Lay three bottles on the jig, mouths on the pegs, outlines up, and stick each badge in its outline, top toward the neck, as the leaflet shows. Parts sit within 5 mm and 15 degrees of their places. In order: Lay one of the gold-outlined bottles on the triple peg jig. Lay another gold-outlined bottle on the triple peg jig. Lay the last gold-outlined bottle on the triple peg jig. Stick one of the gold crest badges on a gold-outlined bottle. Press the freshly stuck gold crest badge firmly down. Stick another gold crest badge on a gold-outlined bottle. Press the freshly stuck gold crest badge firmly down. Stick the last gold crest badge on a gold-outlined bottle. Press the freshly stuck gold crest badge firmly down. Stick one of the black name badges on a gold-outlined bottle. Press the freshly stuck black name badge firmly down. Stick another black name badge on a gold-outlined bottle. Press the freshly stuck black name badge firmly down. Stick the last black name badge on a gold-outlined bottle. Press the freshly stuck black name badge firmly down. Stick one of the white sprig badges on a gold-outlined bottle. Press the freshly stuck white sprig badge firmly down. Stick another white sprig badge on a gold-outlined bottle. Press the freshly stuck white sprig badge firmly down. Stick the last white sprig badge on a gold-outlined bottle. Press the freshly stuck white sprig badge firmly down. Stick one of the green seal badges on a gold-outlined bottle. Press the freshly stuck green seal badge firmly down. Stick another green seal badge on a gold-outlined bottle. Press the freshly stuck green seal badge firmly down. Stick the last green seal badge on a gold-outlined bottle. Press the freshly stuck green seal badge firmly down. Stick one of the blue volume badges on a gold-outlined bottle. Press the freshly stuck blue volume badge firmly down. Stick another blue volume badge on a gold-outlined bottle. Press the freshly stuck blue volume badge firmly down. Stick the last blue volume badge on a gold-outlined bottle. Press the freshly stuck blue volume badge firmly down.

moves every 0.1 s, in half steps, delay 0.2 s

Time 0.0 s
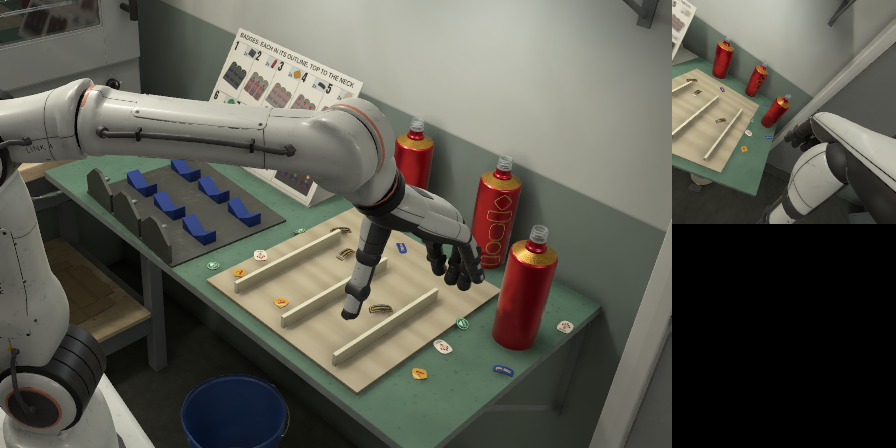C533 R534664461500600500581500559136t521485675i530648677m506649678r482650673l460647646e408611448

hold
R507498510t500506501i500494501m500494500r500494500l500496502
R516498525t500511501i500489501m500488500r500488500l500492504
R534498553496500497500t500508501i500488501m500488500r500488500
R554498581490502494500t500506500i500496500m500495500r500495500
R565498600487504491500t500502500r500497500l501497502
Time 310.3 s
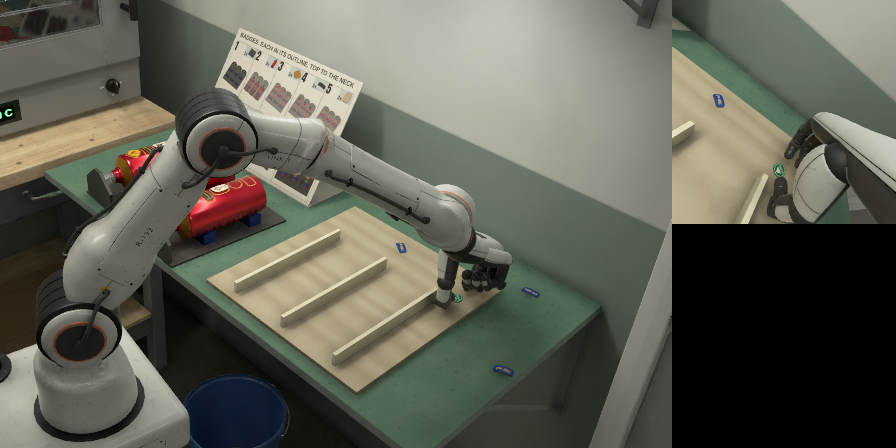C533 R577735549501600501566498575020t524538654i524596657m509562605r486558594l470556585e468627494

R500478500501432502500
R500478500501430502500
R499480503502440504500
R499484503500452504500
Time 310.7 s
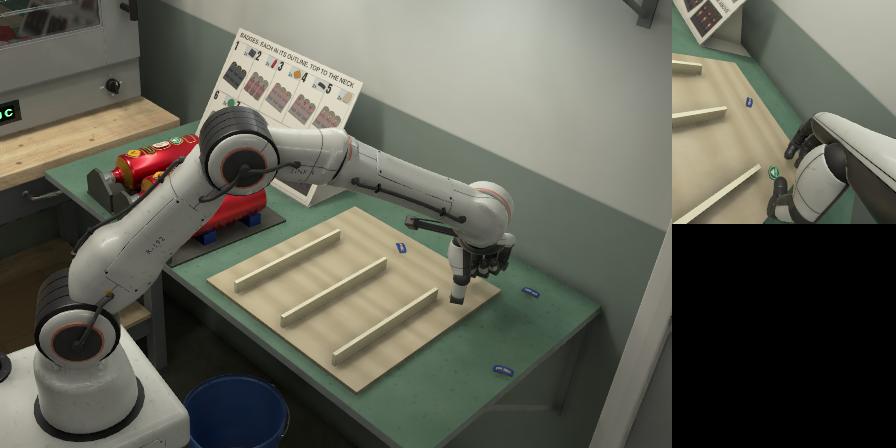C533 R577730549502600501524499597020t524538654i524596656m509562605r486558594l470556585e477634493

R499494503499466503500
R497506504499480503500
R496510502501490502500
hold
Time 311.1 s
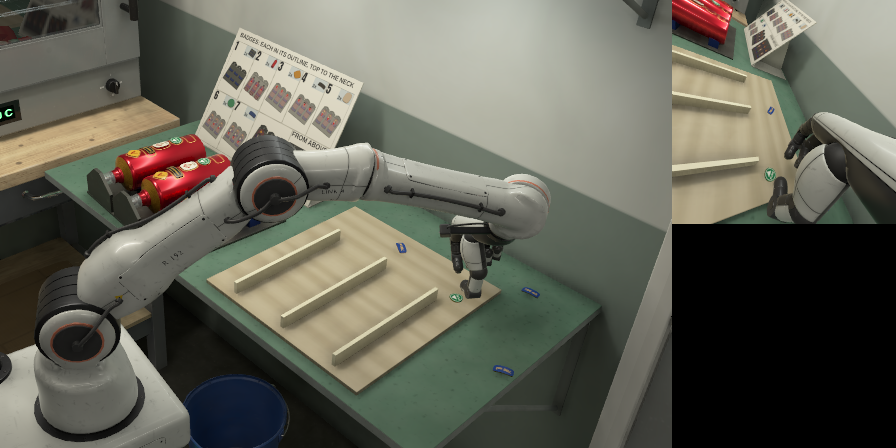C533 R578728550501600501486499599020t524538654i524596656m509562605r486558594l470556585e487645494

hold
hold
hold
hold
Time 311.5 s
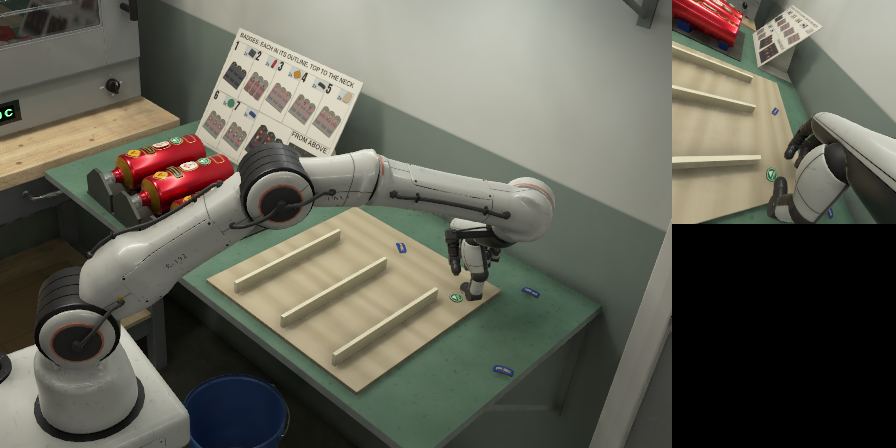C533 R577729550500600502482498598020t524538654i524596656m509562605r486558594l470556585e489647495

R499508498
R499520498499500503500
R496536497
R497544499
R497536499
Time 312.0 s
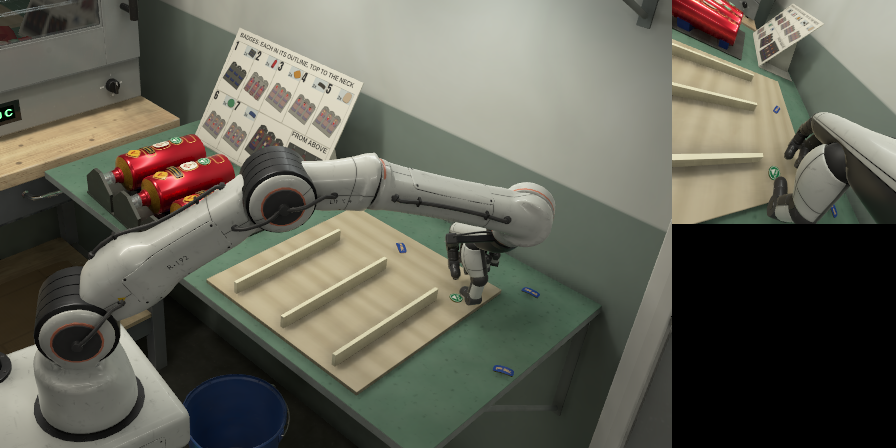C533 R577732550499600501482499598020t524538654i524596656m509562605r486558594l470556585e489649495

R497524499
R499510498
Ri500500501
Rt500505501i500496501
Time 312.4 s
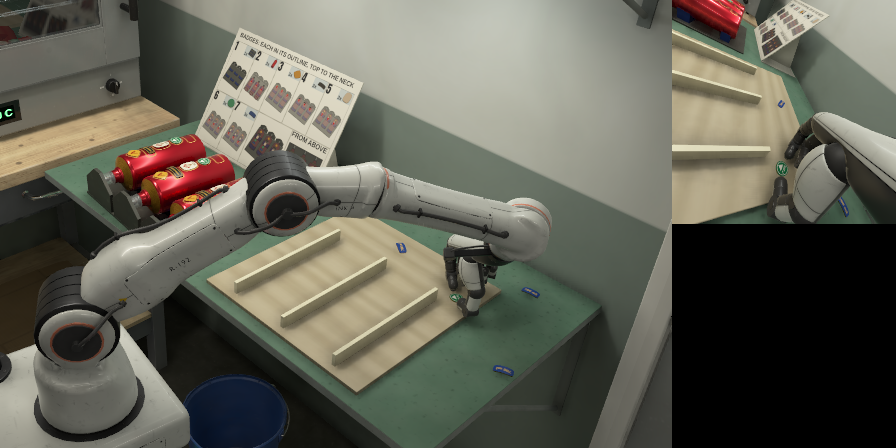C533 R577739550499600501482498598020t524538654i524595655m509562605r486558594l470556585e491650495

Rt500510501i501491501
Rt500504499i500497499m500500499r500500498l500500499
Rt501508497i501493497m500500495r500500496l500500496
Rt501511496i502490496l501500496
Rt501510497m500500495r500500496l501501496
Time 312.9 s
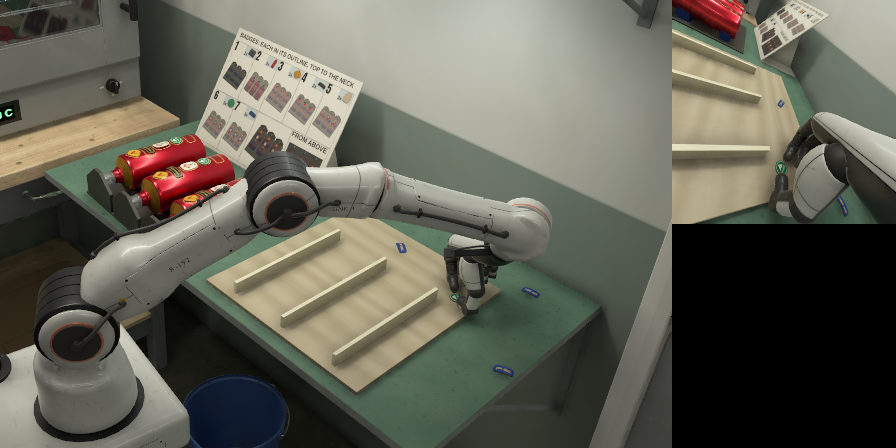C533 R578739550499600501482498598010t524544654i525589655m509562605r486558594l470556585e491651495

Rt501509498m500500496r499500496l501501496
Rt501510497i501490497m500500496r499500496
Rm500500496r500501496l500501497
Rt501511496i502489496m500500496r500501496l500501497
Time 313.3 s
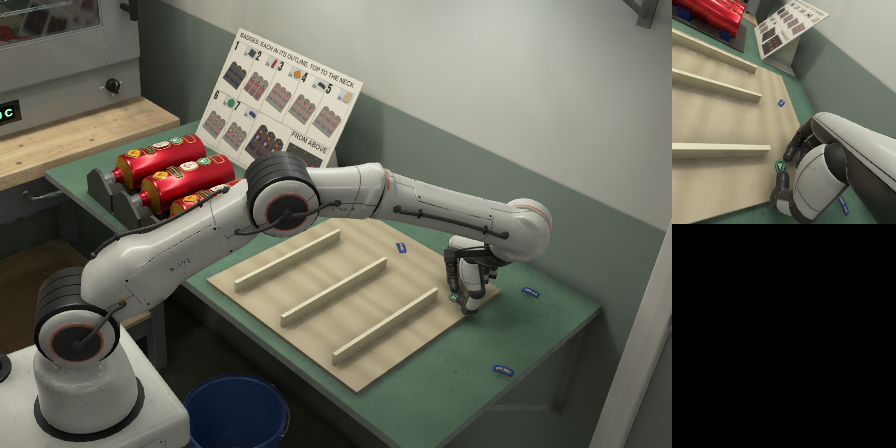C533 R578739550499600501482499598007t525547653i525587654m509562598r486557588l470557579e491651495

Rm500500496r500501496l500501497
Rm500500496r500501496l500501497
hold
Rt501510496m500501497r499502498l500501498
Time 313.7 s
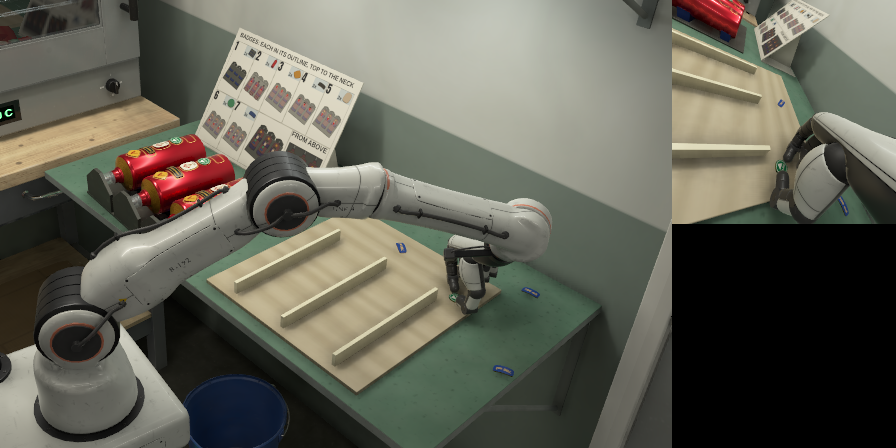C533 R578739550499600501482498598006t525547653i525587655m509562593r486558583l470558575e491651495

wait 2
R496504500i501490496m500501500r500502499
R495500498
R496494500r500501499
R496488500i502490496
R496482500t501508497i501492497m500500499r500500499l500500499
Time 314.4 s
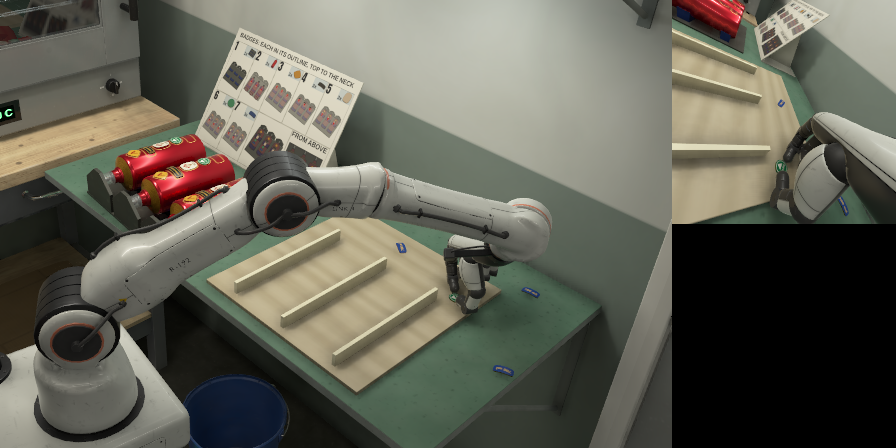C533 R577739550499600501482499598007t524547654i525587655m509564589r486561580l469559572e491651495

R490476502t501504499i501496499r500501498
R473454513500496500500t501503499i501497499r500500499
R452432525500494500500m500500501r500500501l501500501
R427428537500492500500i500497499m500500502
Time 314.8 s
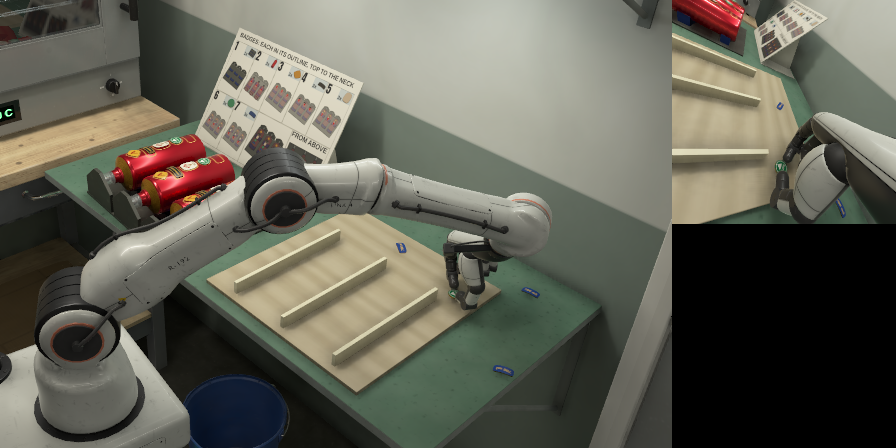C533 R576736550499600501482498598007t524547654i525587656m509564589r486561579l468559572e490649495

R407438546500490500500t500503499
R397452553500488500500i500496498
R392460557501486502500t500504499m500500499
R389470559501484502500t500505498i501495498r499500499
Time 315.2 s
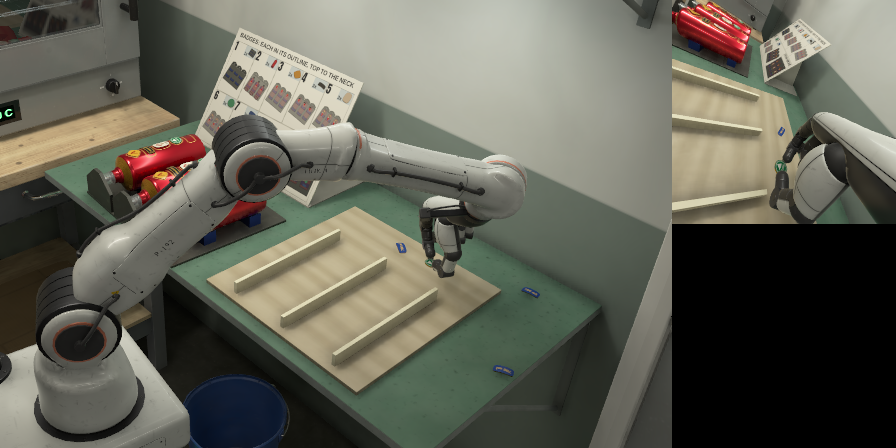C533 R562722558500600502476498597007t525547654i525587656m509564590r486561580l469559572e478636497

R386476558499482503500i501495498
R384480559500482504500
R387484560502482504500t501506498i501494498
R383488562502480504500
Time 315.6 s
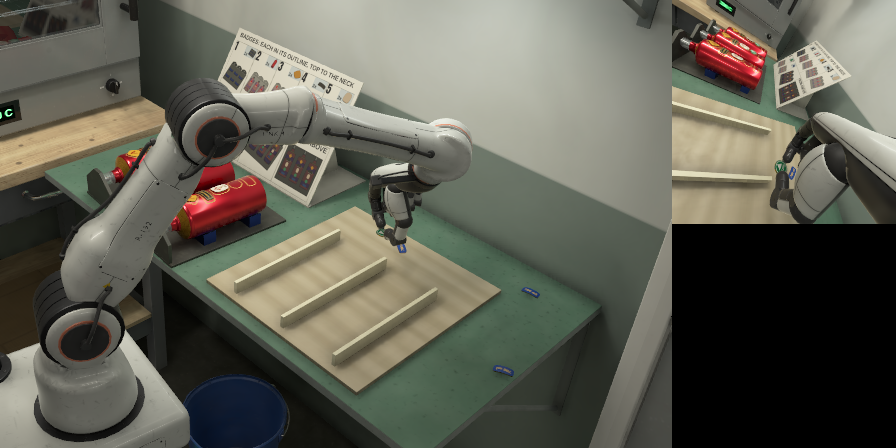C533 R538715571500600502465499594007t524547654i525587656m509564589r485561580l469559572e463625499

R384488559501480502500
R386490558501482502500
R386490558502484504500t501505498i501496498
R386492558502484504500t501504499
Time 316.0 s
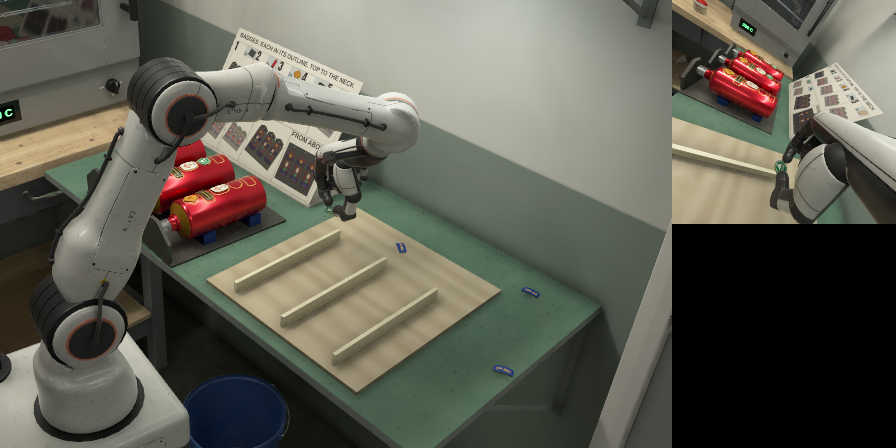C533 R513712585500600502452499588007t524547654i525586656m509564589r485561580l469559572e451619501

R384494559504486503500
R385496561504488503500m500500501r500500501
R388498557502490504500t500503498i500497498l501499501
R405504547501492502500m500499502r500499501
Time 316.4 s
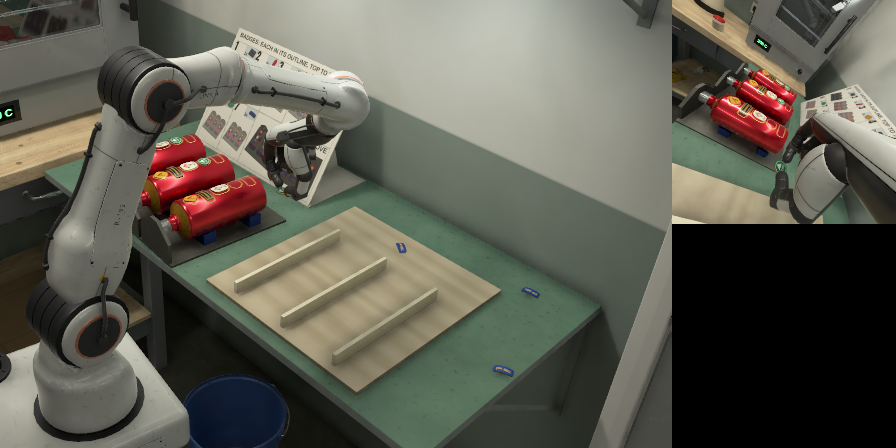C533 R488711598499600502442498581007t525547655i525586656m509564589r485561580l469559572e442617503

R430510535503494501500m500499502r500499501l501499501
R459508521t500504498
R484506508t500505498i501495498m500500499r500501500
R497504499m500501498r500501499l500501499
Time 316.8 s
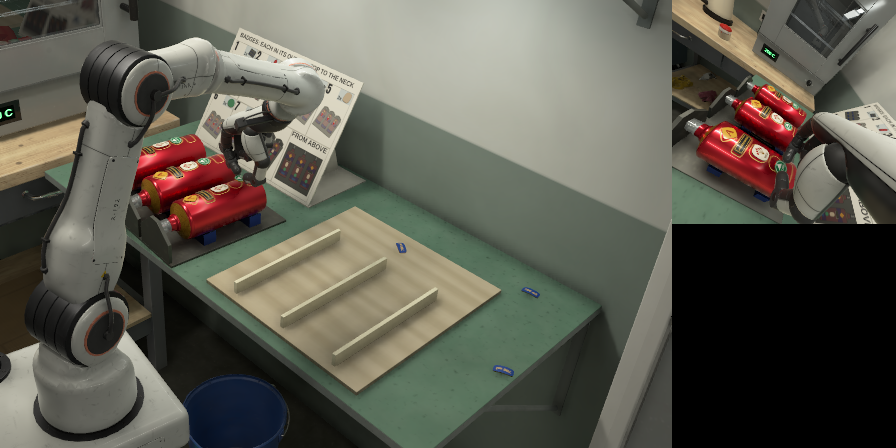C533 R467712609499600501437498577007t525547654i525586656m509563591r486560581l469558573e436616505

Rt501504499i501496499
Rt500502499i500498499m500500501r500499500l501500501
Rm500499503r500499502l501499502
Rm500499505r500499503l501499503
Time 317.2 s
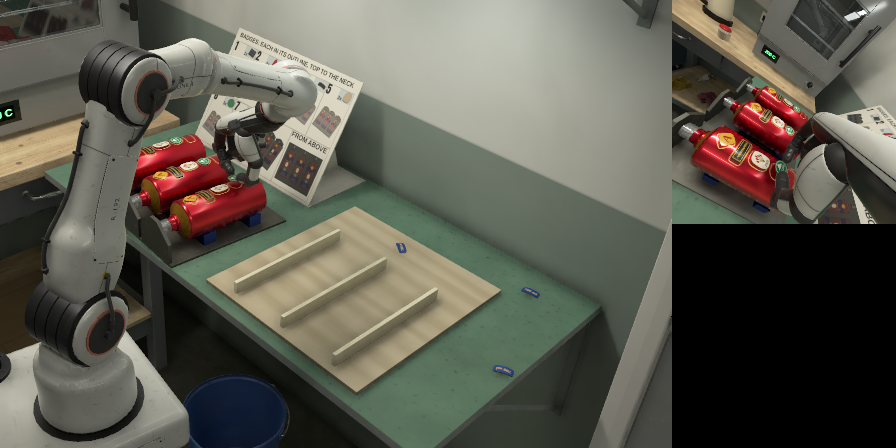C533 R465713610498600502436497577007t524547654i525587656m509564590r486561581l469559573e436616505

Rm500499504r500499503l501499503
hold
hold
hold
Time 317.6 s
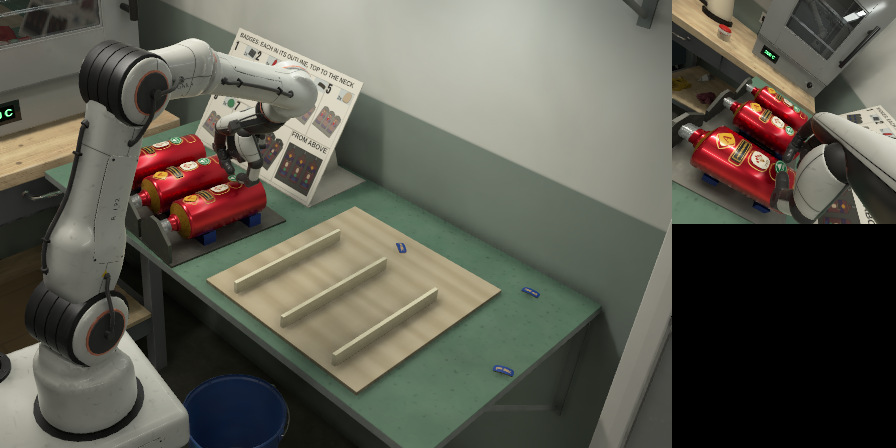C533 R465713610498600502436497577006t524547654i525587656m509563595r486559584l469558576e436616505

hold
R500498496
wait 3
R500502496
R502506495499500498500t500502500
R502508495496502497500t500501500i500499500
R500508496t500499500i500501500
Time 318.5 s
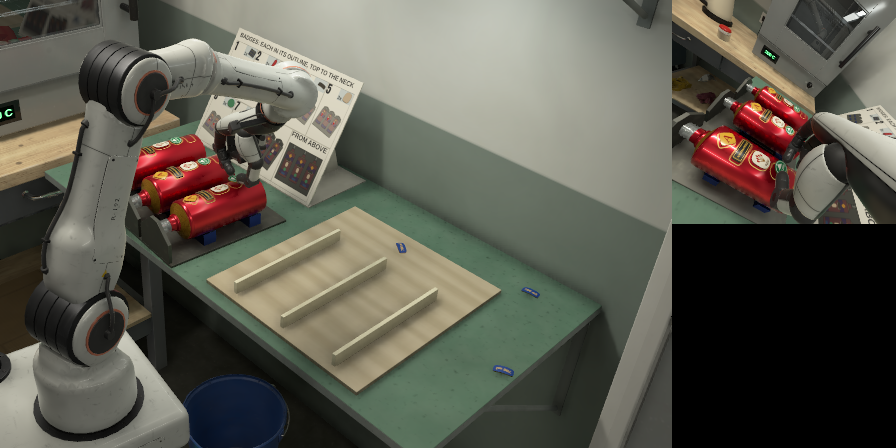C533 R465714610498600502436497577006t524547654i525587656m509562595r486559585l470557577e436616505

Rt500498500i500502500
Rt500497500i500503500
Rt500494500i499506500m500500504r500500503l500499502
R500496496m500499507l500500504
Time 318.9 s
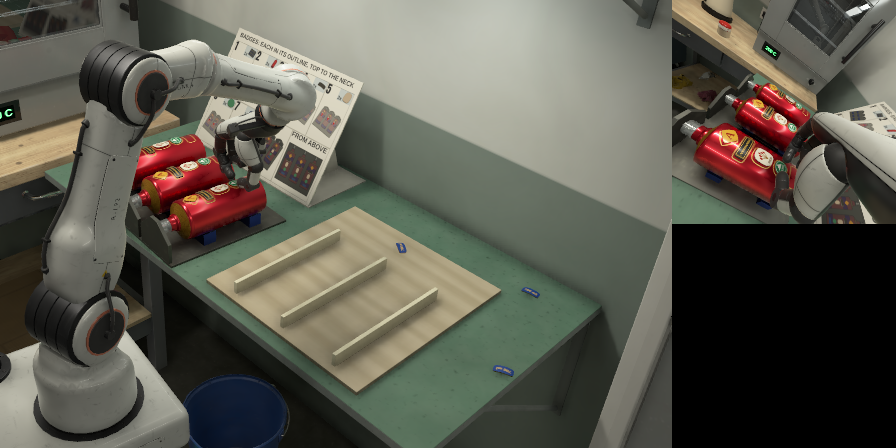C533 R465716609499600501437499578007t524546654i525587656m509562595r486559585l470557577e436616506

R504482489493500494500t500496500m500500508l500500504
R511470481485500487500r500500503l500500504
R519476471480500481500m500500503r500500503
R525492464478500482500r500500503
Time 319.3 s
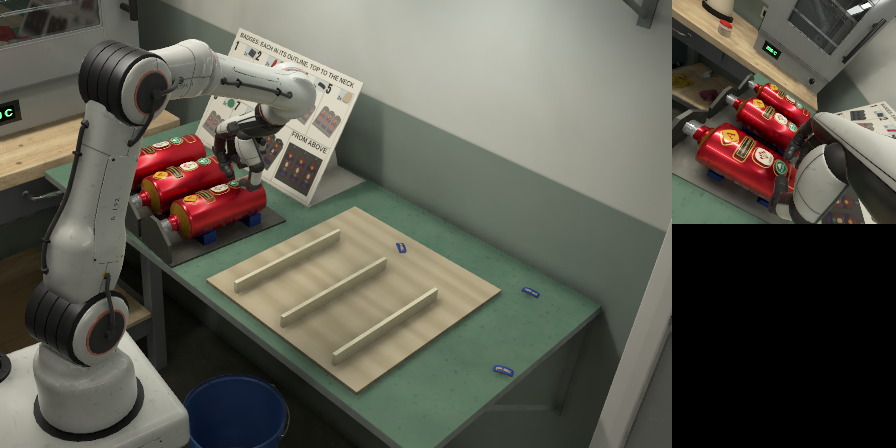C533 R466714608501600498437502578016t524541654i524593656m509561602r486559588l469557580e436616505

R519502474480500485500r500500503l501499502
R505506491486500489500r500499502
R499510498r500499502
R499510498496500497500m500500501
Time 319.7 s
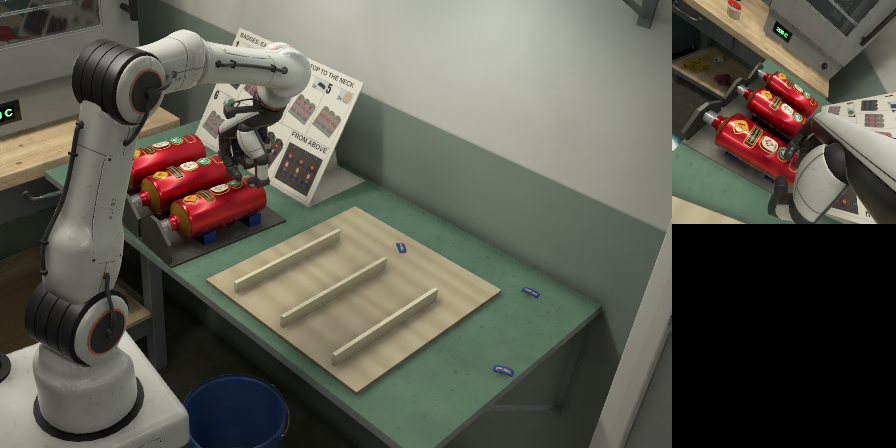C533 R471712602513598484439520576017t524540654i524594656m509561605r486559591l469556583e434616505

Rr500499501
hold
R499494498
R497486499i499501501
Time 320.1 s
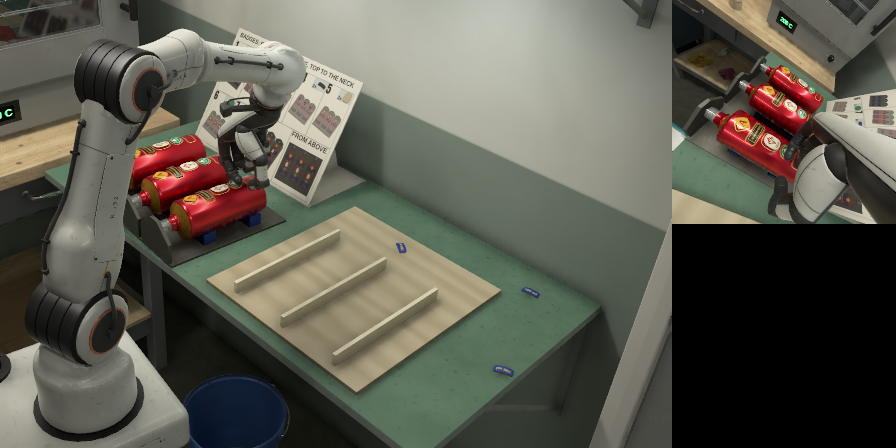C533 R471713602516597480439525575016t524540654i524593655m509561605r486558593l470555584e434616506

R495488503i500501501
R492498506
R493508503
R497510499
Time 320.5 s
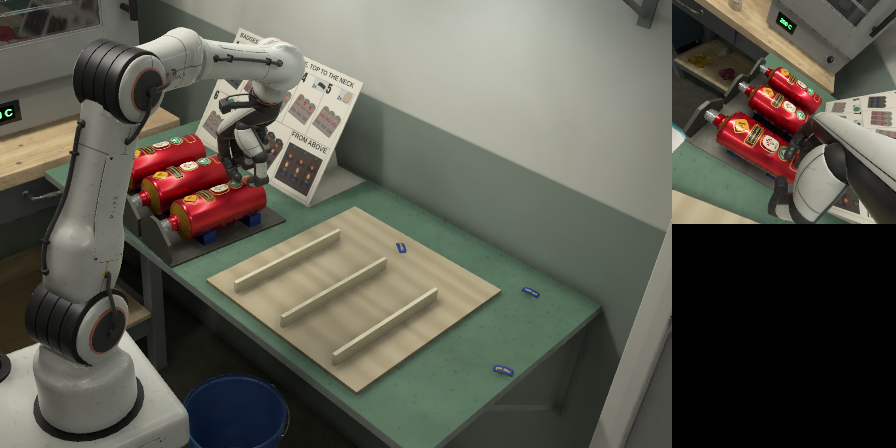C533 R470712603516597480439525575017t524540654i524594656m509561605r486557594l470555584e434616506

R501506497
hold
hold
R505496496
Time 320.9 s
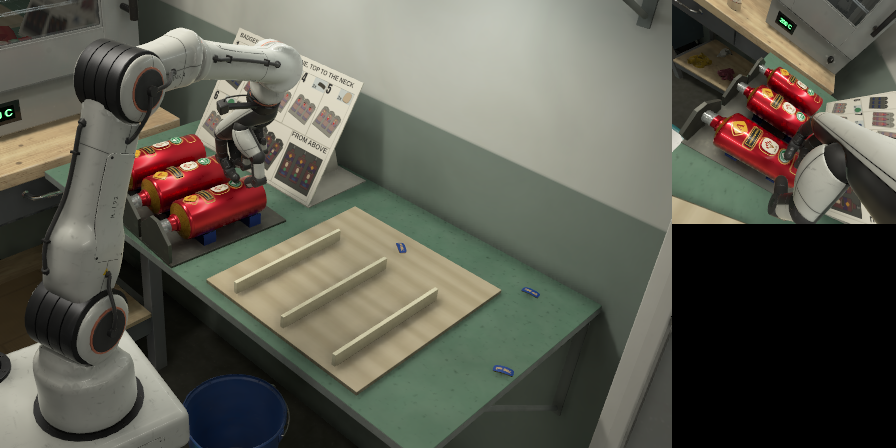C533 R469713604516597481439525576016t524540654i525593656m509561606r486557594l470555584e434616507

R513490494500500500500t500497500i499504501
R540482490503502501500t499493500i498509500
R570482485503506501500i499506500
R602492481505512502500
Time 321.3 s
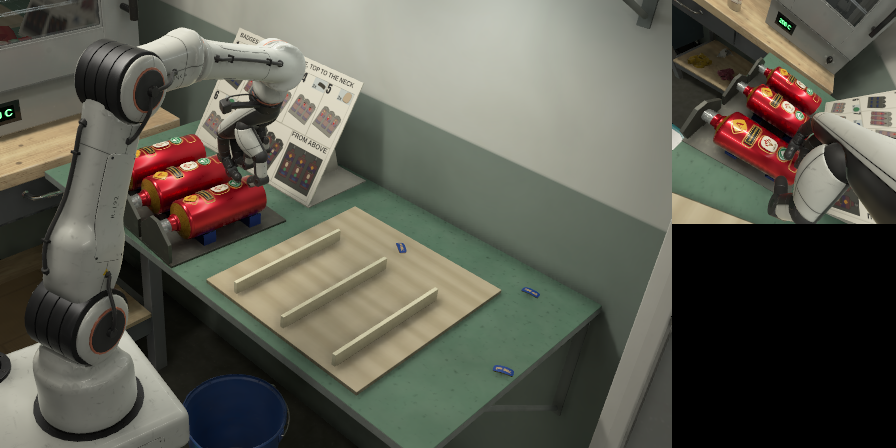C533 R471712603516597481439525576019t524538654i524596657m509561606r486557594l470555584e434616507

R619506480509516505500
R624516477509520505500
R621522476511524504500
R624524477513528505500
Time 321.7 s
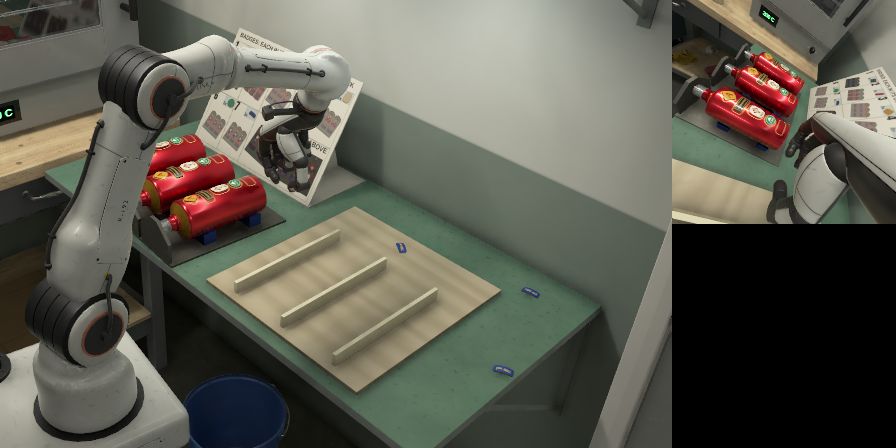C533 R494712600511598484446519582027t523533654i523600657m509561606r486557594l470555584e442619508

R626526476515530504500
R621528476515528504500
R621530476514526502500
R620532477512522501500
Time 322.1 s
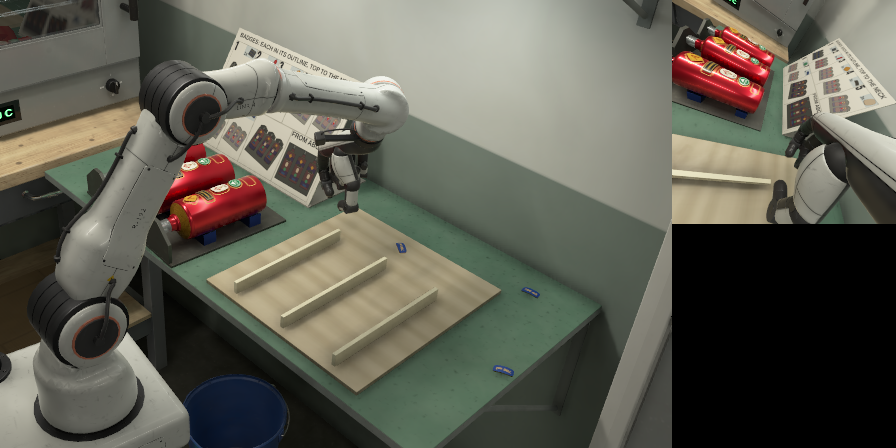C533 R521717595503600492464508593027t523533654i523600657m509561606r486557594l470555584e455624509

R618536478510518502500
R598534483509514500500
R572530488506510499500
R540520492
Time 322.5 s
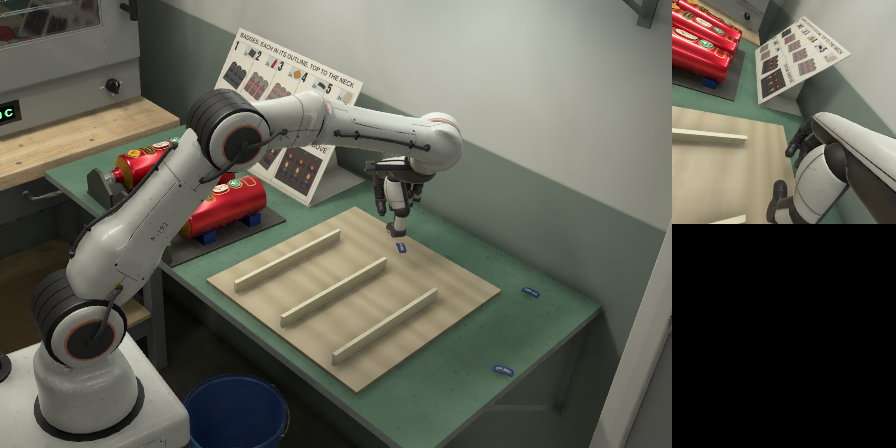C533 R546725591499600500479500598027t523533654i523600657m509561606r486557594l470555584e470634510

R516512497
hold
hold
hold
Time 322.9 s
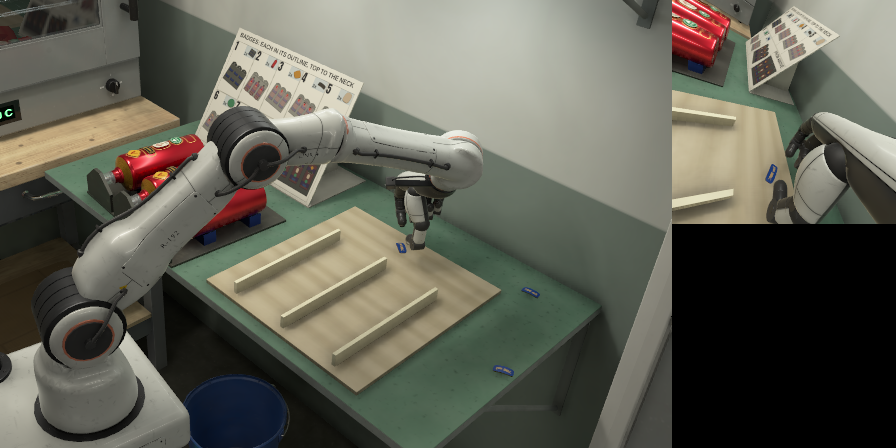C533 R554729590498600502482498598027t523533654i523600657m509561606r486557594l470555584e477641510

hold
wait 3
R498498501
hold
hold
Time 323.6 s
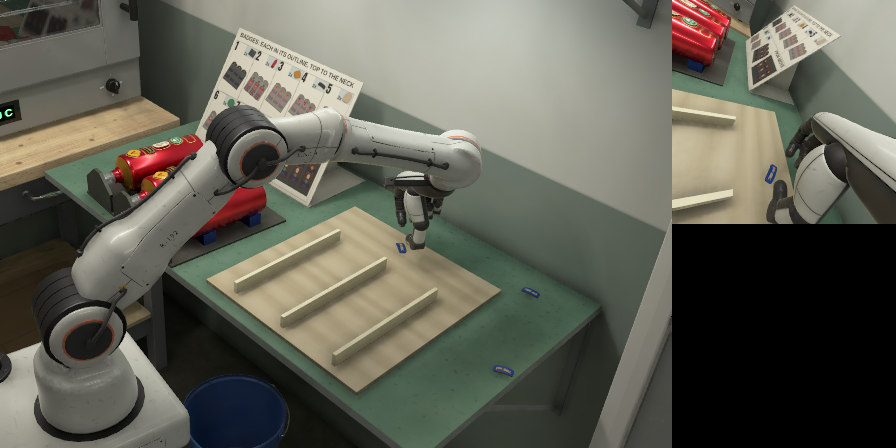C533 R554729590499600502482498598027t523533654i523600657m509561606r486557594l470555584e477640510

hold
R496508497
R496518495499502498500
R496534495
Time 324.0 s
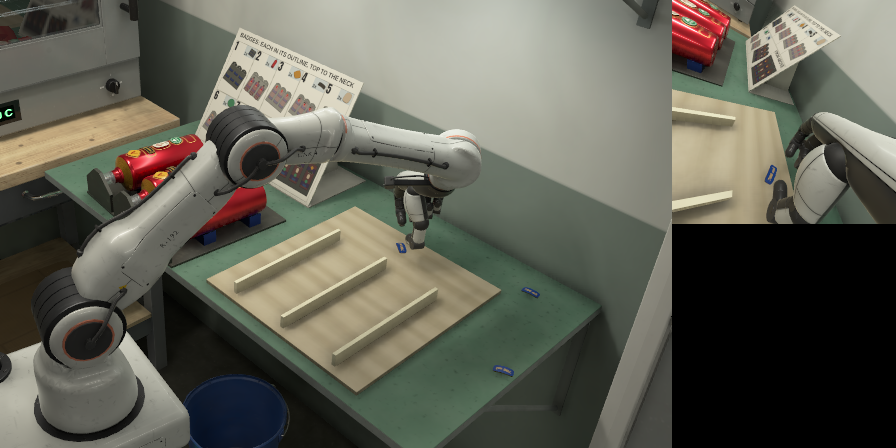C533 R554730590499600502482498598027t523533654i523600657m509561606r486557594l470555584e477640510

R498540496
R498536496502500499500
R499520498
R498510496
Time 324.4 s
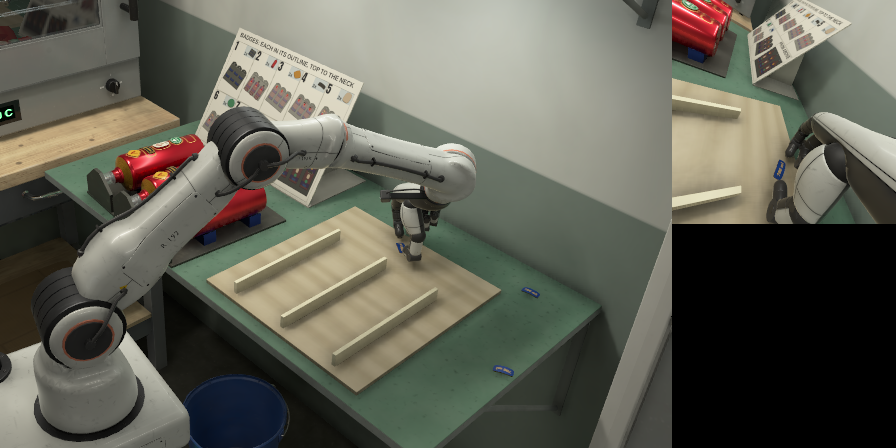C533 R554738590500600501483499598027t523533654i523600657m509561606r486557594l470555584e478641511

hold
Rt501508501i500495501
Ri501490501
hold
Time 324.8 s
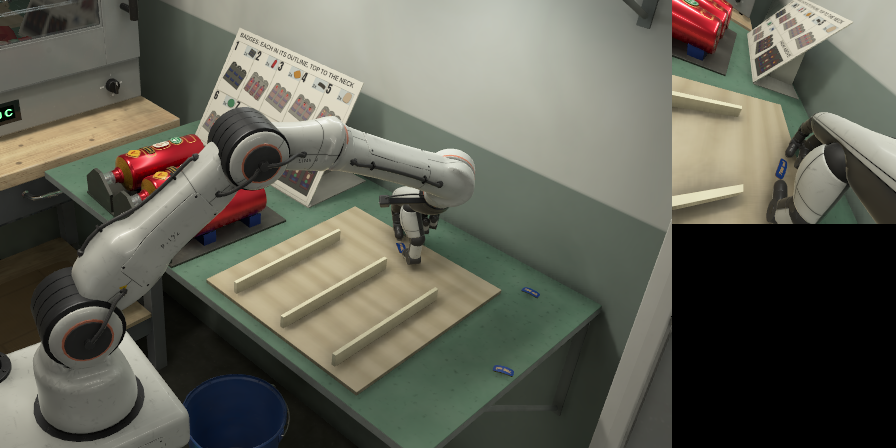C533 R554738590500600502483498599027t523533654i523600656m509561606r486557594l470555584e478641511

Rt501502500i501495500
Ri500498500
hold
Rt501502501
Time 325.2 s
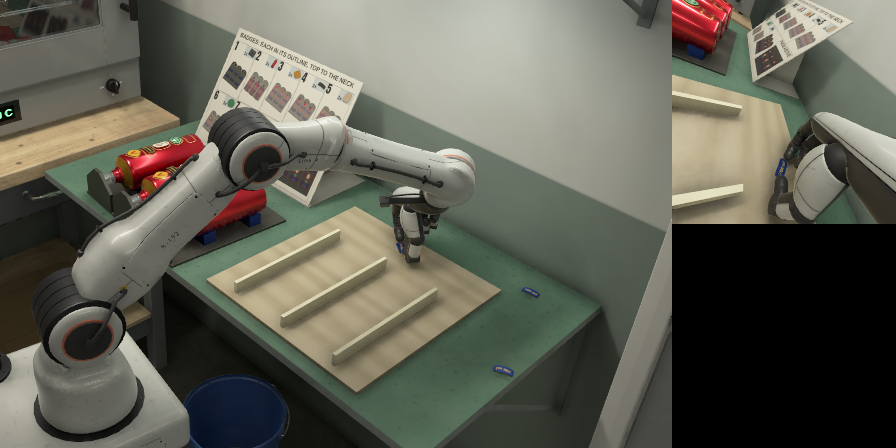C533 R554738590500600502483498599015t524540654i525591656m509561606r486557594l470555584e478642511

Rt500501500
Rt501506498i501494498m500500497r500500497l501500498
R497506499t501511496i502489496m500499495r500500496l501501496
R496502497r500500496
R496498497m500500495r500500496l501501496
R496492497t501510497m500500495r500500496l501501497
